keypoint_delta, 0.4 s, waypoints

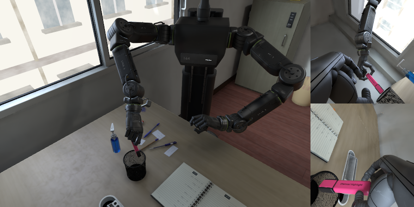R -110 581 548, -34 92 -22, 39 -8 -92, 10, tips 13 23 91, 15 54 92, 5 38 52, -9 36 47, -18 36 43. L 138 613 651, -85 50 -19, 51 86 0, 13, tips 14 -22 91, 14 -57 92, 5 -37 63, -9 -34 55, -18 -33 50. Camera 774, -2 59 81, 100 4 0

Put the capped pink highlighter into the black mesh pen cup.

R501502496485489483479492502t501512494i503486492m500500500r500499500l500500500 L500500500498496500502504500t500500500i500501500m500500500r500500499l500500500
